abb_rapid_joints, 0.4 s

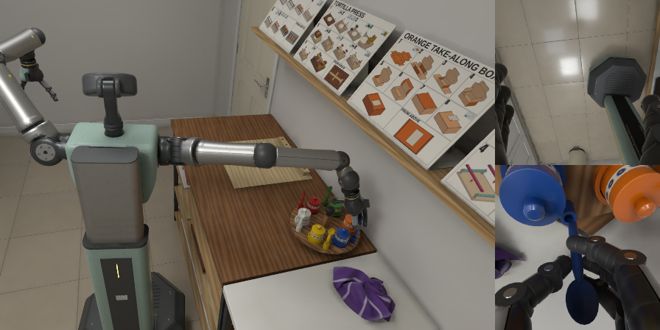R joints 58 125 -95 37 -58 25 50, -169 -958 142, -11 -42 -90, 85 -51 14, 7, tips 0 -14 145, 23 -1 145, 0 11 147, -23 3 145. L joints -18 147 21 87 -84 53 -159, 490 412 319, 0 0 -100, 0 -100 0, 126, tips 0 76 145, 23 -74 147, 0 -74 147, -23 -74 147. Torso joints 685. Base. Camera -1092 -252 1104, 80 -18 -58, -14 -98 12
T_ROB_R: MoveAbsJ [58.2,124.8,-95.5,36.7,-57.7,25.1,49.9], vmax, fine, tool0;
T_ROB_R: g_MoveTo 7.2;
T_ROB_R: Set_thumb [0.0,-13.6,145.1];
T_ROB_R: Set_index [23.0,-0.9,144.8];
T_ROB_R: Set_middle [0.0,11.3,146.7];
T_ROB_R: Set_ring [-23.0,3.1,145.1];
T_ROB_L: MoveAbsJ [-18.3,146.8,21.2,87.4,-83.6,53.1,-158.7], vmax, fine, tool0;
T_ROB_L: g_MoveTo 126.1;
T_ROB_L: Set_thumb [0.0,75.7,144.9];
T_ROB_L: Set_index [23.0,-74.1,146.5];
T_ROB_L: Set_middle [0.0,-74.1,146.5];
T_ROB_L: Set_ring [-23.0,-74.1,146.5];
Set_torso [684.8];
Set_base [0.0,0.0,0.0];

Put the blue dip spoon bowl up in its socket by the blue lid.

T_ROB_R: MoveAbsJ [55.5,121.0,-97.8,32.8,-58.5,27.3,49.7], vmax, fine, tool0;
T_ROB_R: g_MoveTo 0.0;
T_ROB_R: Set_thumb [0.0,-6.9,142.4];
T_ROB_R: Set_index [23.0,-0.3,144.7];
T_ROB_R: Set_middle [0.0,1.2,142.9];
T_ROB_R: Set_ring [-23.0,3.9,145.2];
